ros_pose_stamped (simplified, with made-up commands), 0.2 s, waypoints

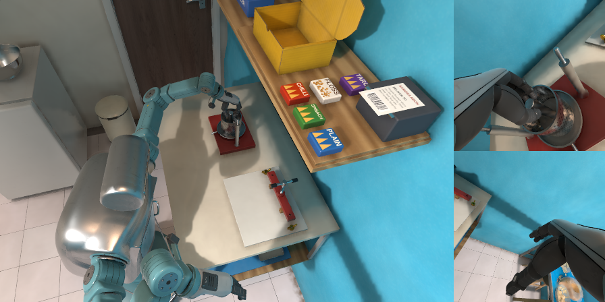R 471 -275 346, 0 0 -100, 100 0 0, 96, tips 15 -12 123, 21 106 124, 4 106 125. L 460 539 145, 0 0 -100, -94 -33 0, 20, tips 15 -28 124, 24 -62 125, 6 -64 125. Base. Camera 503 -443 1144, -4 61 -80, 100 7 1
right_pose: {position: {x: 0.4708, y: -0.2754, z: 0.3455}, orientation: {x: -0.707, y: -0.707, z: 0.000, w: 0.000}}
right_gripper: {position: 0.0960}
right_thumb: {thumb_x: 0.0150, thumb_y: -0.0120, thumb_z: 0.1231}
right_index: {index_x: 0.0212, index_y: 0.1056, index_z: 0.1243}
right_middle: {middle_x: 0.0040, middle_y: 0.1063, middle_z: 0.1253}
left_pose: {position: {x: 0.4596, y: 0.5387, z: 0.1449}, orientation: {x: -0.816, y: 0.578, z: 0.001, w: 0.001}}
left_gripper: {position: 0.0202}
left_thumb: {thumb_x: 0.0148, thumb_y: -0.0280, thumb_z: 0.1242}
left_index: {index_x: 0.0241, index_y: -0.0622, index_z: 0.1249}
left_middle: {middle_x: 0.0060, middle_y: -0.0643, middle_z: 0.1252}
base: {forward: 0.0000, left: 0.0000, turn_left: 0.000}

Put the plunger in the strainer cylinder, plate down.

right_pose: {position: {x: 0.4708, y: -0.2750, z: 0.3459}, orientation: {x: -0.707, y: -0.707, z: 0.000, w: 0.000}}
left_pose: {position: {x: 0.4598, y: 0.5385, z: 0.1701}, orientation: {x: -0.816, y: 0.578, z: 0.003, w: 0.001}}
left_gripper: {position: 0.0404}
left_thumb: {thumb_x: 0.0148, thumb_y: -0.0184, thumb_z: 0.1242}
left_index: {index_x: 0.0241, index_y: -0.0745, index_z: 0.1249}
left_middle: {middle_x: 0.0060, middle_y: -0.0751, middle_z: 0.1252}
base: {forward: 0.0001, left: -0.0001, turn_left: 0.000}
